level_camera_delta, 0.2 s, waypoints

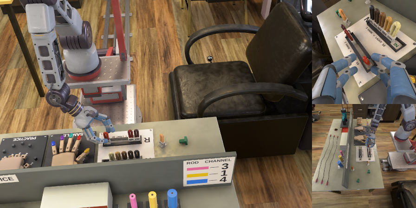R -257 1036 907, 62 76 -17, -47 18 -86, 34, tips 18 -25 147, 18 25 146, -18 25 147, -18 -24 147. Camera 1077, -4 69 72, 100 5 0

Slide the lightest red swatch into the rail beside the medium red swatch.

R520501501500500500501t500500500i500501500m500500500r500500500
